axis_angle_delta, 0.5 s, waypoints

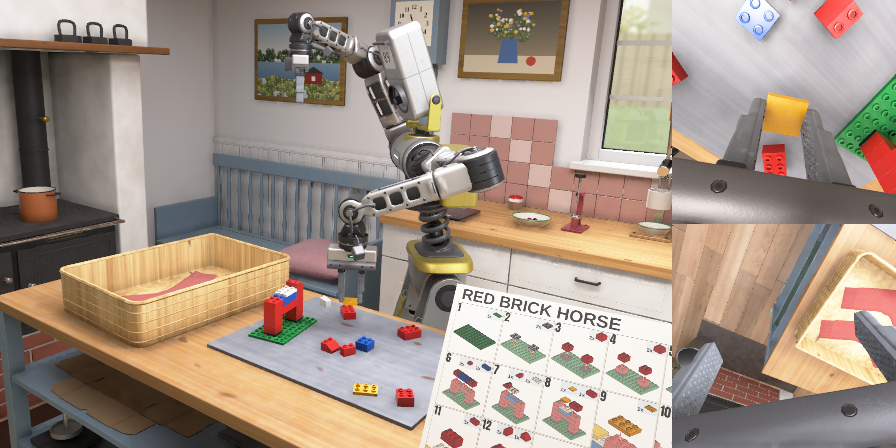R 399 -63 536, 0 0 -100, 0 100 0, 110. L 271 450 107, 0 0 -100, 99 -16 0, 31. Base. Camera 393 1793 618, -6 -97 -24, -100 5 3

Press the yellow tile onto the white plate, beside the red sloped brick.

right position: -0.1 0.0 0.1
left position: 10.8 -3.6 3.0; rotation: -0.01 -0.02 -1.00 15.6; gripper: 2.1
base: 0.0 0.0 0.0
